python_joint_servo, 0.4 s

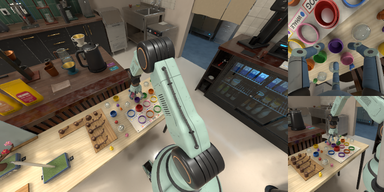R joints 7 42 94 1 37 -34, 523 -72 71, 0 -1 -100, 90 45 0, 70, tips 0 -42 146, 37 21 147, -38 22 147. Torso joints 289. Base. Camera 35 169 754, 52 -34 -78, -54 -84 0
arm.servo_j([0.126, 0.733, 1.632, 0.010, 0.651, -0.595])
arm.gripper.move(0.070)
arm.move_thumb(0.000, -0.042, 0.146)
arm.move_index(0.037, 0.021, 0.147)
arm.move_middle(-0.038, 0.022, 0.147)
torso.move(0.289)
base.move(0.000, 0.000, 0.000)

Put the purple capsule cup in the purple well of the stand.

arm.servo_j([0.126, 0.796, 1.622, 0.011, 0.597, -0.597])
arm.gripper.move(0.057)
arm.move_thumb(0.000, -0.035, 0.146)
arm.move_index(0.032, 0.019, 0.147)
arm.move_middle(-0.033, 0.019, 0.147)
